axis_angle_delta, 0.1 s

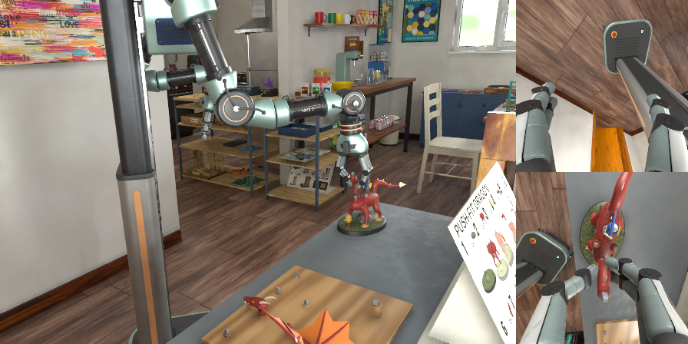R 507 -284 937, 10 -2 -99, 66 -74 8, 7, tips 0 -12 144, 12 12 146, -12 13 146. L 134 249 1006, -23 -1 -97, -15 -99 5, 126, tips 0 75 145, 12 -74 147, -12 -74 147. Base. Camera -5 -1337 1323, 20 94 -29, 97 -22 -3

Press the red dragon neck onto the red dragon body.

right position: 0.0 0.0 -0.4; gripper: 0.0; thumb: 0.0 1.7 -0.8; index: 0.0 -1.5 -0.7; middle: 0.0 -1.4 -0.6
left position: 0.0 0.0 0.0; index: 0.0 0.0 0.0; middle: 0.0 0.0 0.0
base: 0.0 0.0 0.0
